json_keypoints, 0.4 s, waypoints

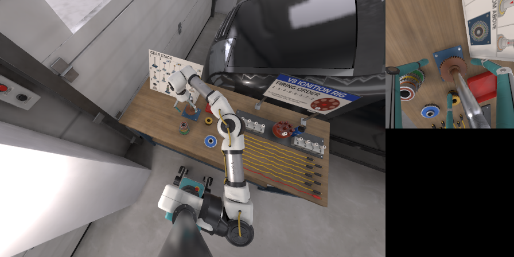R 605 221 111, 12 -13 -98, 68 -71 18, 121, tips 0 -67 199, 58 34 200, -58 33 200. Camera 170 19 924, 33 13 -93, 35 -94 0
{"arm": {"points": [590.6, 237.5, 228.8, 557.2, 271.9, 98.0, 652.9, 171.0, 123.5], "thumb": [0.0, -67.2, 199.4], "index": [58.1, 33.5, 199.9], "middle": [-58.1, 33.5, 199.5]}}

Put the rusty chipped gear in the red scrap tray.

{"arm": {"points": [591.1, 236.8, 177.9, 557.6, 271.8, 47.1, 653.7, 170.4, 72.4], "thumb": [0.0, -67.4, 199.3], "index": [58.4, 33.6, 199.9], "middle": [-58.4, 33.6, 199.5]}}
